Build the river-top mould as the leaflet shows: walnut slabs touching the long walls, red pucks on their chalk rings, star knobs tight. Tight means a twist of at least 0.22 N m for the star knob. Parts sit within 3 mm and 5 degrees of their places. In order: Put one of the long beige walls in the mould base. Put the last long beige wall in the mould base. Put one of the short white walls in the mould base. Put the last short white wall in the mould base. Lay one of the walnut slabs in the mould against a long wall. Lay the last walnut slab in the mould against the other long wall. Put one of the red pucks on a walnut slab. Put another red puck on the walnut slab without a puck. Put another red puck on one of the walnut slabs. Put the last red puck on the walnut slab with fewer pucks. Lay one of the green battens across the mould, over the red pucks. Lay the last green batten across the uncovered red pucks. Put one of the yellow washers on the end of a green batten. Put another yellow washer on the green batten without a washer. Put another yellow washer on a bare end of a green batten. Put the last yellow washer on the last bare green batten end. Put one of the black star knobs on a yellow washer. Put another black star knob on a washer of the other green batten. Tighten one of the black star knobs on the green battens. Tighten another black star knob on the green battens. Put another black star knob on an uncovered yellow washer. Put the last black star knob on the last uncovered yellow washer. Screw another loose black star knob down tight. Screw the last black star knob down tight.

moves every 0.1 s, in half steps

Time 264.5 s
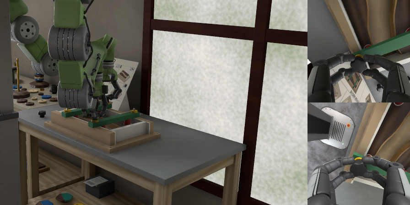C514 R446618626500600499533501594013t518485628i518514629m482515629r482486629e441576553 L449617696500600500404500472016t518516629i518484629m482485629r482516629e397568641

Ri502492496m502489494r502509495 L499496498500626500500i500511495m500510495r500489495
Ri502492496m502489494r502509495 L499498498500626500500
Ri502492496m502489494r502509494 L499498498500626500500r500489494
Ri502492496m502489494r502509494 L499496498500626500500
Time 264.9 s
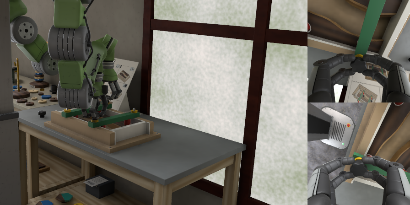C514 R446618626500600499533501594013t518485628i518514629m482515629r482486628e441576553 L450617696500600500418500557015t518515629i518485629m482485629r482515629e397567641

Ri502492496m502489494r502509495 L499496498500626500500
Ri502492496m502489494r502509495 L499496498500626500500
Ri502492496m502489494r502509495 L499496498500626500500
Ri502492496m502489494r502509495 L499496498499626498500
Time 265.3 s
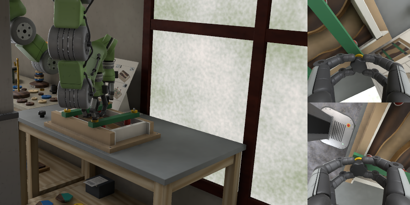C514 R446618626500600499533501594013t518485628i518514629m482515629r482486628e441576553 L450617696499600500492500600015t518515629i518485629m482485629r482515629e397566641

Ri502492496m502489494r502509495 L499498498499626498500
Ri502492496m502489494r502509495 L499498498500626500500
Ri502492496m502489494r502509495 L499496498502626499500
Ri502492496m502489494r502509495 L499496498502626499500
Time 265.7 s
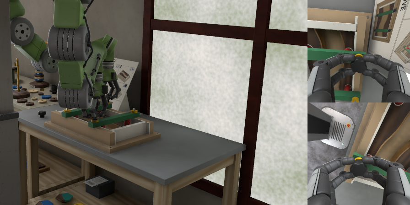C514 R446618626500600499533501594013t518485628i518514629m482515629r482486628e441576553 L449617696500600500572500569015t518515629i518485629m482485629r482515629e397565641

Ri502492496m502489494r502509495 L499496498500626500500
Ri502492496m502489495r502509495 L499496498500626500500
Ri502492496m502489495r502509495 L499496498500626500500
Ri502492496m502489494r502509495 L499498498499624498500
